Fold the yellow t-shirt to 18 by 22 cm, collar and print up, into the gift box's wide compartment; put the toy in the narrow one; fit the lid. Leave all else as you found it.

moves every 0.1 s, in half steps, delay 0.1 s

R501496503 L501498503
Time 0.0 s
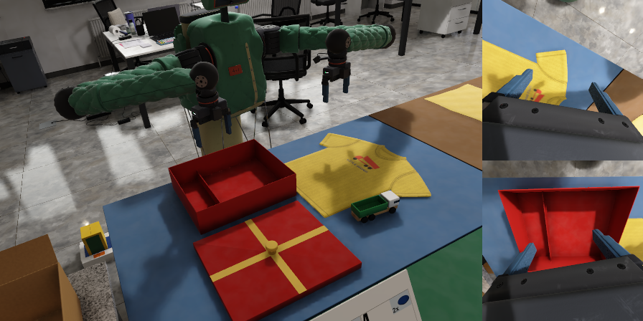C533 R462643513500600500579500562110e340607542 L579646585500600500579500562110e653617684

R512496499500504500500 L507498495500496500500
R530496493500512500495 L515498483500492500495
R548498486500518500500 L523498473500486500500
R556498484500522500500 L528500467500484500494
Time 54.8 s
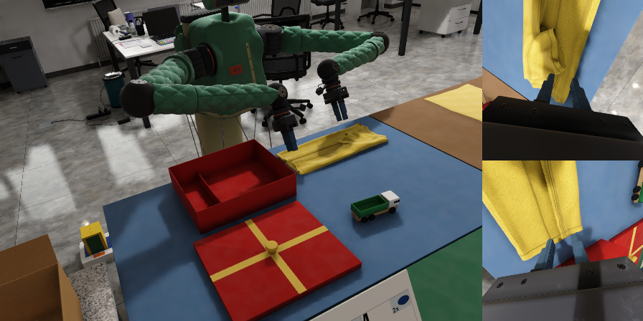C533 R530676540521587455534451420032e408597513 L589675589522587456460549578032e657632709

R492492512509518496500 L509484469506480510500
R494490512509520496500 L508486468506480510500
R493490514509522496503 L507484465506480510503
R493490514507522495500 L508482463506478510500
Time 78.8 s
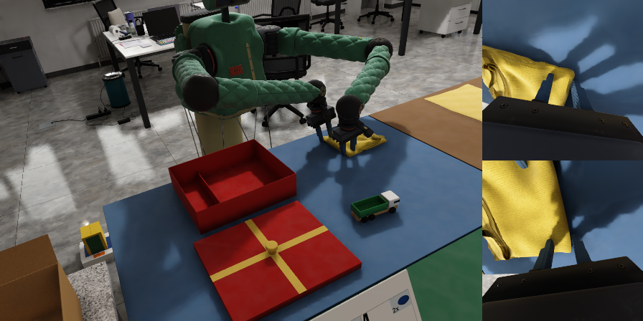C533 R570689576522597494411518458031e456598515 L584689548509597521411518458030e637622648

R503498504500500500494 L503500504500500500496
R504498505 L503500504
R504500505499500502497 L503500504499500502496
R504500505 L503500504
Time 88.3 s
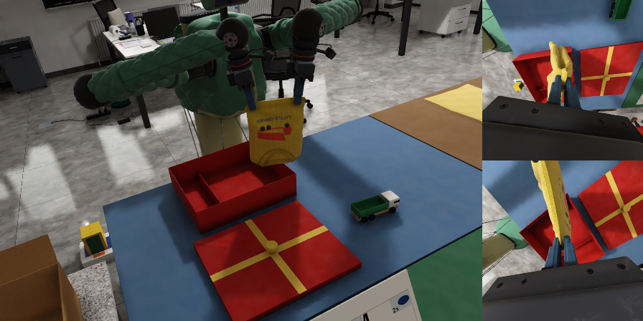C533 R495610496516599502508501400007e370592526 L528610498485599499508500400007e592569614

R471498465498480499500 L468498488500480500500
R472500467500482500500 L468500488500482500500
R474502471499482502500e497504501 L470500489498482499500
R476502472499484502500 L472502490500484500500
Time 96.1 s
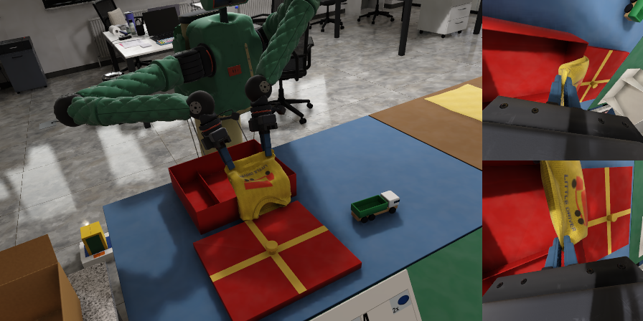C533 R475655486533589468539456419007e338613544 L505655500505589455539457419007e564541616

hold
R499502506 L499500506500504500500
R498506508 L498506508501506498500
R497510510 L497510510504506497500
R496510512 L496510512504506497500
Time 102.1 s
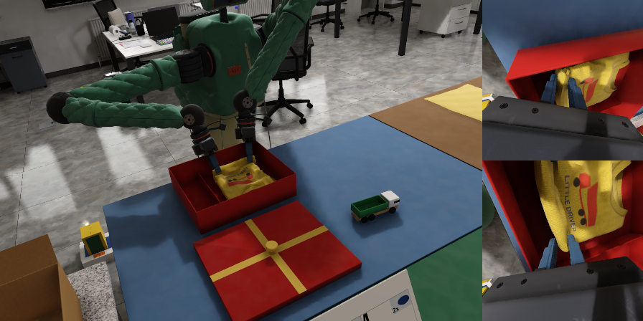C533 R459680521529593477541466415022e321618562 L489680535498594467512468406022e561542614

R501496503 L500494504
R500492504 L500492504
R496488507 L498488508
R495482509 L497482510
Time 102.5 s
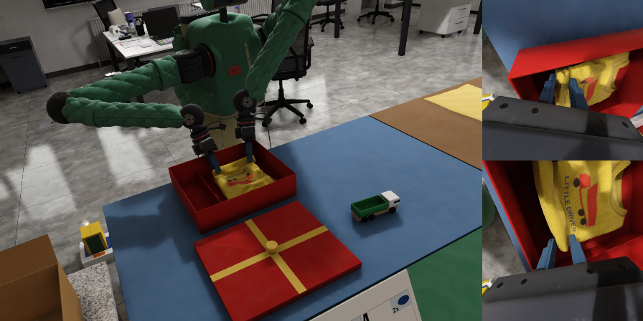C533 R459680521529593477541466415026e321618562 L488680535498595467512468406026e561542614

R495478509 L499480511
R495476509 L499476511
R495476509 L499476511
R495474506 L499474511
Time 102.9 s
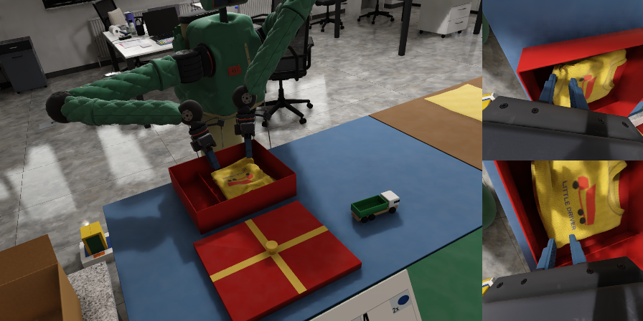C533 R458676522529593477541466415026e320618563 L488676537498594467512468406026e562540616

R495474506 L500476509
R497472505502500501500 L503474506
R499474502504500502500 L504474505504500500500
R501474498506500505503 L505474503506500501500
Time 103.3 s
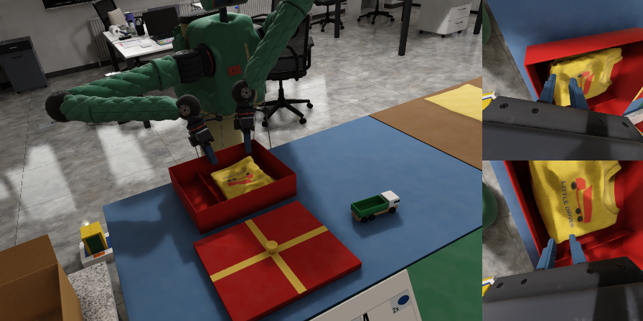C533 R457671523529593477541467415026e319617564 L488671538498595468512468406026e565537619

R499474497508500506500 L504474502506500501500
R502472496506500505505 L505474503506500501500
R500472496506502505500 L505472503506500501500
R501470494506502505500 L508470502508500502503
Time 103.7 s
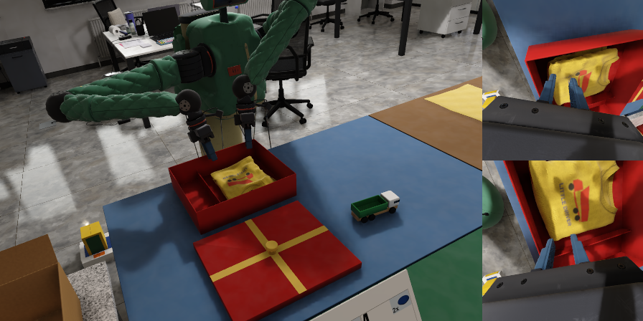C533 R457667522525595481542472414031e321617562 L489667538498596472512472405026e568538620

R502468492506500505500 L509470500508500502500
R504468488506500505504 L510470498506500501500
R504470488506500505500 L508468497506498501500
R504468488506500505500 L508468497506498501500
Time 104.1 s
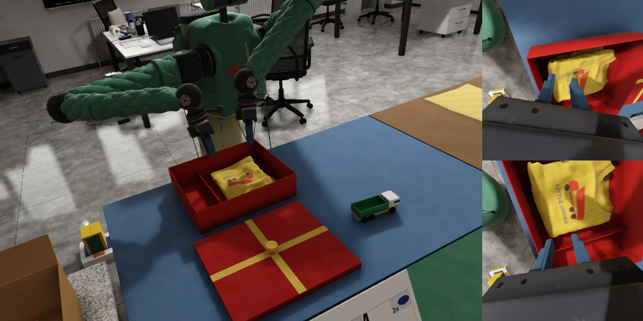C533 R457661520522597486542478412035e324616559 L491661537497597477512477403029e573539621

R505466487506500505500 L510468498505500503500
R506466485506500505503 L513466497505500503500
R507464481506500505500 L513464496506500501500
R507464481506500505500 L513466496506500501500
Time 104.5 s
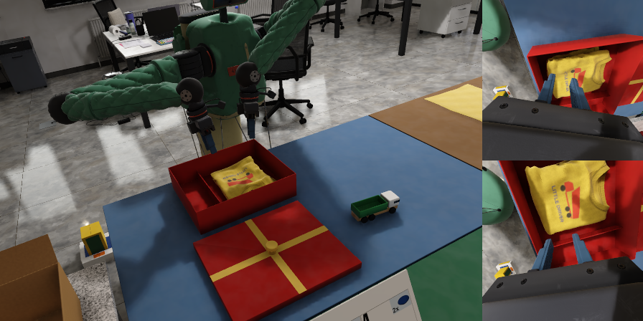C533 R458655516518598491543483411038e327615554 L493655536495598481513482403029e577540623

R506464480508502506500e526486475 L513464493506500501500
R506472485 L512472495506500501500
R503484495 L507484499
R499496502500500500503
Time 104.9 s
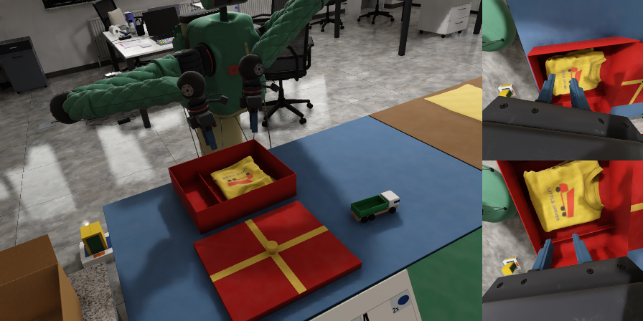C533 R459648512514599495543490410038e332613550 L496648534495599486513487402029e580540624

hold
hold
hold
hold
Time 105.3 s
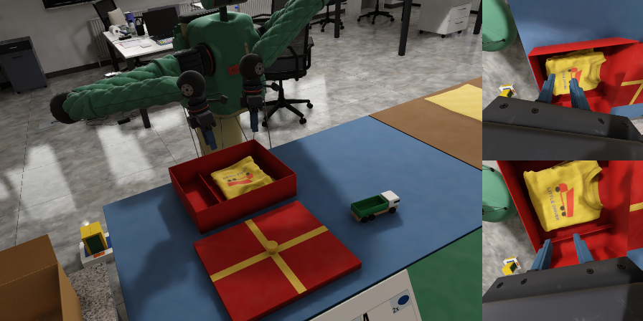C533 R459648512514599495543490410041e332613550 L496648534495599486513487402029e580540624

hold
R518496496 L505496507498498504503
R536496487501500503503 L511494513499498506506
R549496483e552488457 L519492516498496508500
R552496482501502503500e551482459 L519494516499496511505
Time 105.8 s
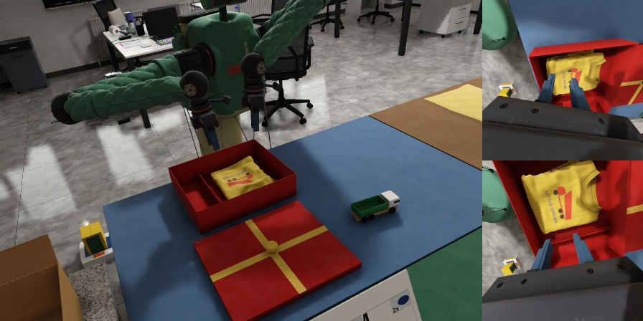C533 R464648510513599496543491410044e338612544 L497648536492599486514487402035e584541626

R553494480e553488458 L517492520499496511500
R556496479501502503503e560492454 L516492522498498512503
R557498477e560486457 L517492520498496512500
R562496476501502503500e566484455 L520494522498496512505
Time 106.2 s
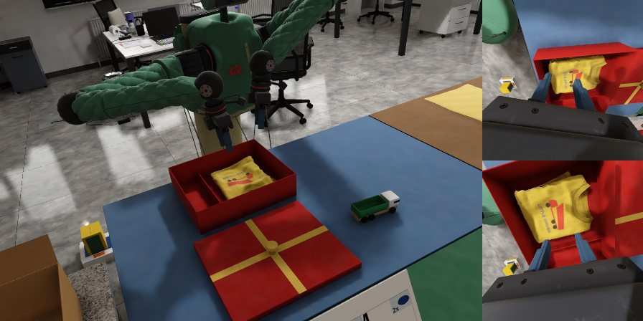C533 R473648506512599497542492410047e346610538 L501647538486598485518487402042e591542630

R566494476 L521492520498496512500
R569496475501502503504 L523492521497496514504
R569498475501502503500 L522494523499496515500
R570496473501502503503 L520492522499496515505
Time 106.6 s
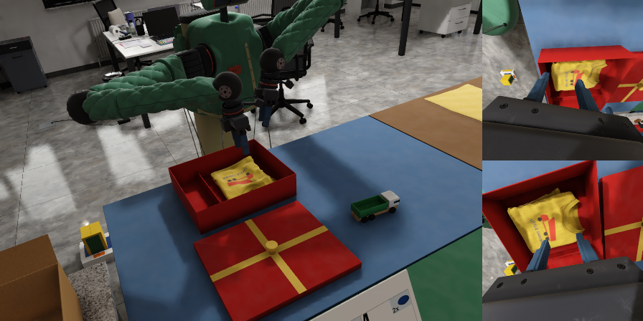C533 R487648500510599498541494409051e359606529 L505646542477596483522488403051e600545635

R573496472501504503500 L520494522499496515500
R573496472501504503503 L520494522497494514505
R575496471501502503500e587488466 L522494523498494517500
R575496473501502503503 L520492522498494517505
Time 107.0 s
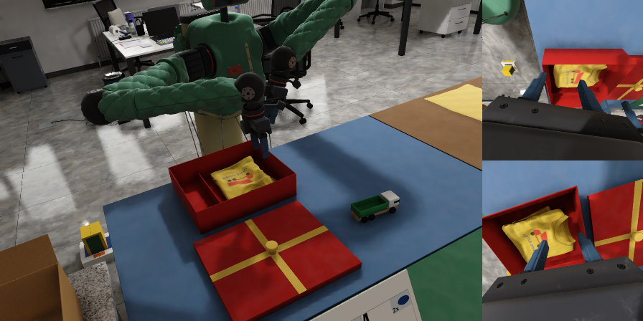C533 R502648493508600499539496408057e375605521 L509645546468593481526489404061e610549642

R575496473501502503500 L520494522498494517500
R577496472501502503500 L518494523498496517505
R575496471501502503500 L519496521498496517500
R575496473501502503505 L517496520498494517506
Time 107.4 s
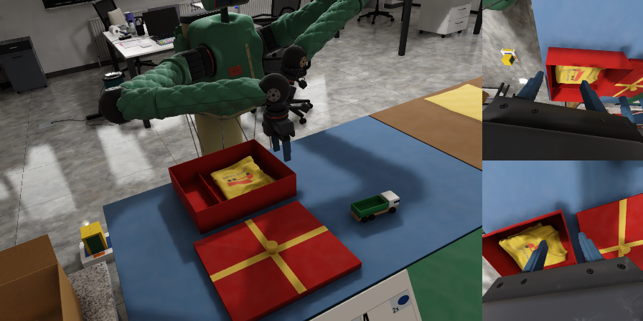C533 R520648486505600500538499408060e396602515 L514645551456587478532492405071e622556651

R574496475501502503500e592498482 L515496519498494517500
R572496474501504503500e592492487 L513496518498494517504
R571500476 L511496517496496516500
R571504476500502500503 L511498517497496514505
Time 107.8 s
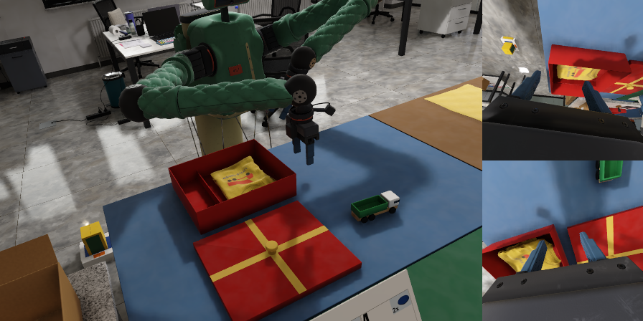C533 R533648481503600502536501407065e409600513 L517644553448582475536494407081e628561655

R569508475 L511496514499496511500
R566510476497502501500 L509498514498498508504
R563516478 L509498514498498508500
R564520481 L509498514498498508504
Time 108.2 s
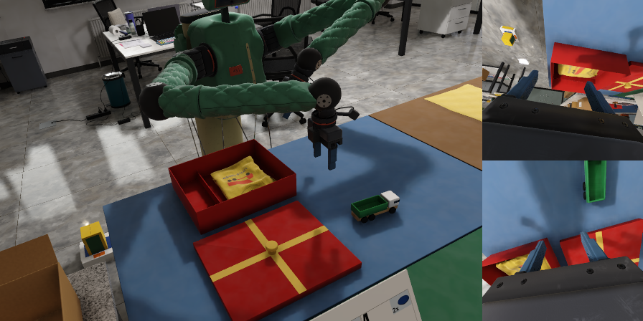C533 R548650475502600502535501406068e425600511 L519644556442577473539496408090e633566660

R561522482497502501500 L509496514498498508500
R559522481497502501503 L507498513499498506504
R554524483 L507498513499498506500
R551526484500500500504 L505500512499498506504
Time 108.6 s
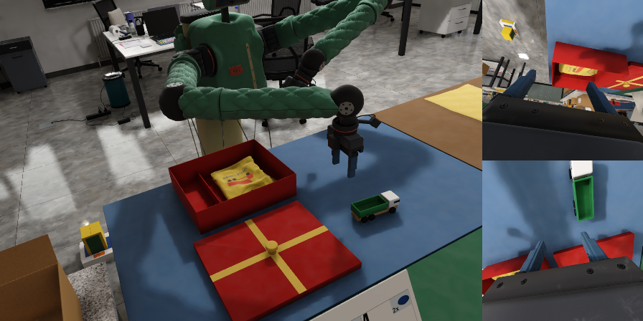C533 R561655470501600501534501406068e439602512 L521644558439574471540497409098e637570664

R550526485499502502500 L505498512499498506500
R548524486497502501500 L504498509499500506503
R545522487 L504498509497500505500
R540522487 L503500508497498505500
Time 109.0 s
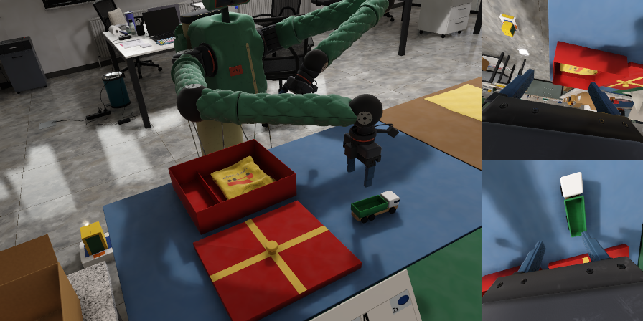C533 R571661466500600501533501406072e452605513 L522645560436571470541499409105e639573667

R539522491 L503500508
R534520491497502501503 L501500507500498504505
R531516491 L501500507500500504500
R528514494 L502500505498500504500
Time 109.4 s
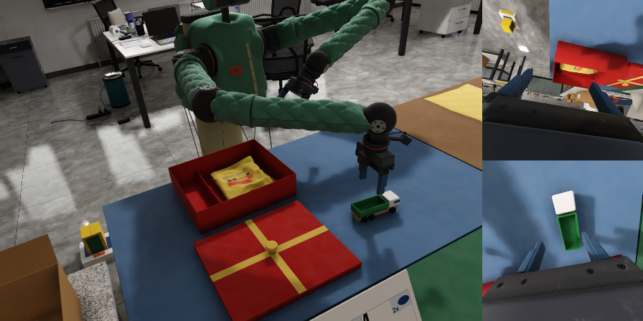C533 R579667463500600501533500406072e462608515 L523645561434568469542499409110e641576669

R517510498 L500498504
R504502500500500500500
R497496501
hold
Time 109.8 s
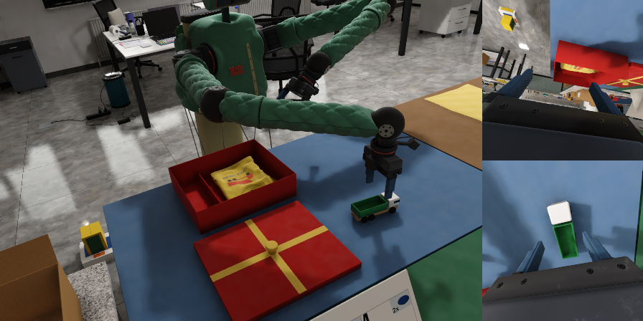C533 R583669462500600500532500405075e467610517 L523646561433567468542499409110e642577670

hold
hold
R501506503
R500514500500500500497
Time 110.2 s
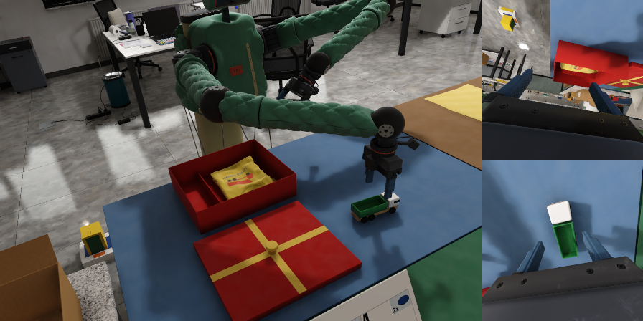C533 R583669462500600500532500405075e467610517 L523646561433567468542499409110e642577670

R500522500
R500524500500500500496
R500526500
R500528500498500499497
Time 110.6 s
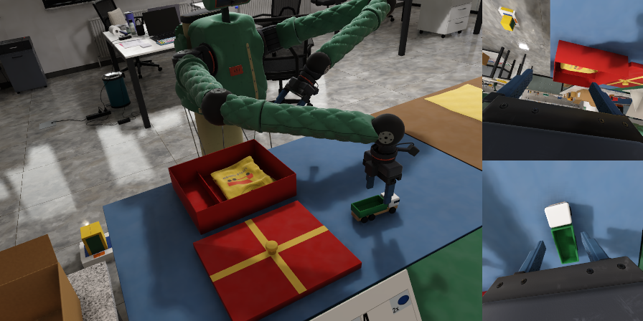C533 R583675461500600501532501405070e468613517 L523646561433567468542500409110e642577670

R499530502
R499528502500500500497
R499526502
R499522502
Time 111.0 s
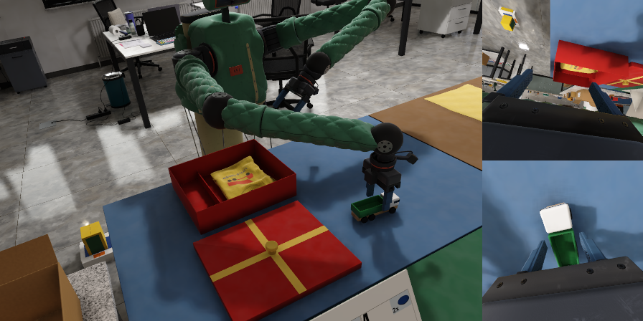C533 R584681461500600500533500405064e468615517 L523645561433567468542499409110e642577670

R498518504
R498514504e527512509
Re524510510
R499498502500502500497
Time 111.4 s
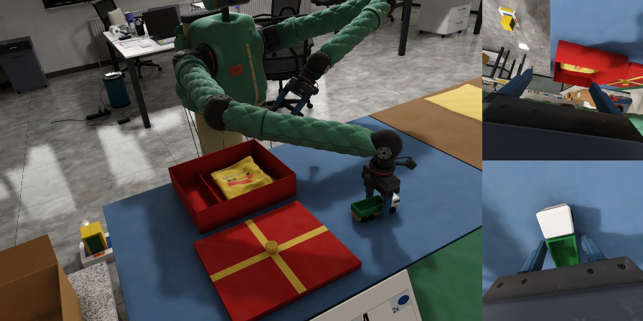C533 R584686461500600500532500405064e469617517 L523645561433567468542499409110e642577670

hold
R499496502500500500495
hold
R498496504500500500495
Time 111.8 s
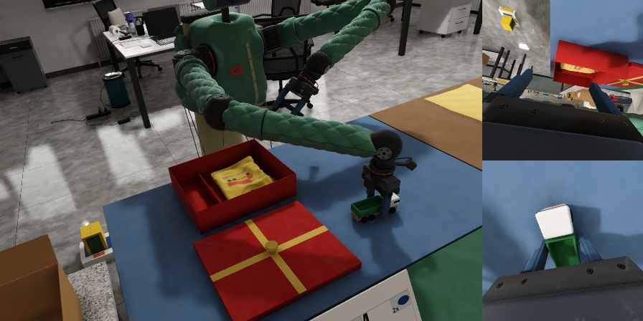C533 R584686461500600501532501405056e469617517 L523645561433567468542500409110e642577670

hold
R499496502500500500495
hold
R499498502500500500495
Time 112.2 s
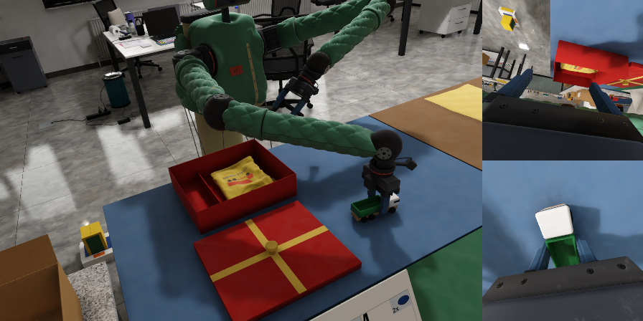C533 R584686461500600501532501405046e469617517 L523645561433567468542499409110e642577670

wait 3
R498484504
R498472504500502500500
R496460503
R496458503498502499500
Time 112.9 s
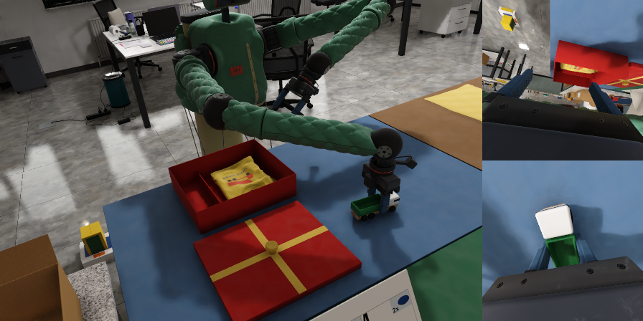C533 R583684461500600501531501405046e469616517 L523646561433567468542500409110e642577670

R494454503498502499500
R493456505500504500500
R493458505
R493460505500502500500
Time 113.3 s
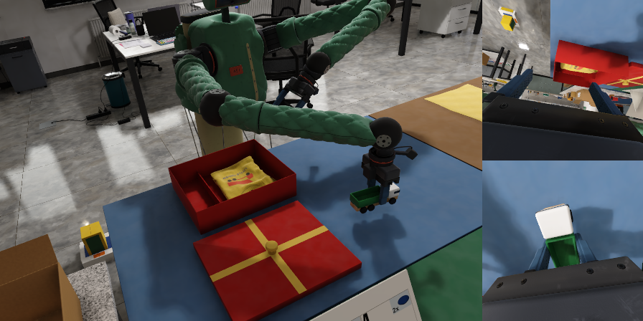C533 R582676461500600500529500404046e467612516 L523645561433567468542499409110e642577670

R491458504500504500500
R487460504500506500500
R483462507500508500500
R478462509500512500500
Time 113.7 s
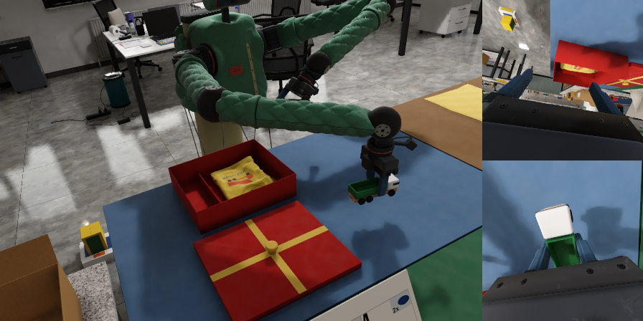C533 R581668462500600500527500404046e464608516 L523646561433567468542500409110e642577670

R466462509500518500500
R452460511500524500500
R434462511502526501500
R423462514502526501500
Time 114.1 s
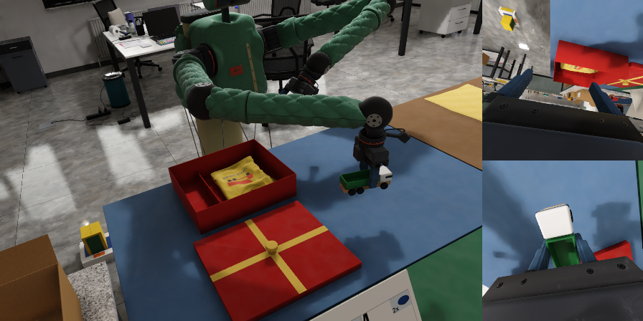C533 R572660464500600500512500401046e452604513 L523646561433567468542500409110e642577670

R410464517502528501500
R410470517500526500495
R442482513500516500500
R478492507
